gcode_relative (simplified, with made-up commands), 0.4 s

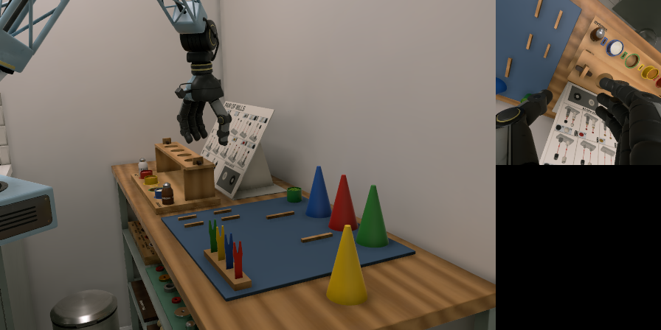R 717 -15 207, 9 4 -99, 7 100 5, 81, tips 0 -60 176, 30 46 178, 0 45 178, -30 46 178. Base. Camera -261 -901 411, 78 59 -22, 60 -80 -4

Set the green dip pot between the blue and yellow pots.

G91 G1 X33.9 Y-106.2 Z-20.7 A0.3 B2.4 C-5.5 S59.8
M100 (thumb) 0.0 11.3 0.0
M100 (index) 0.0 -2.0 0.0
M100 (middle) 0.0 -1.9 0.0
M100 (ring) 0.0 -2.5 0.0
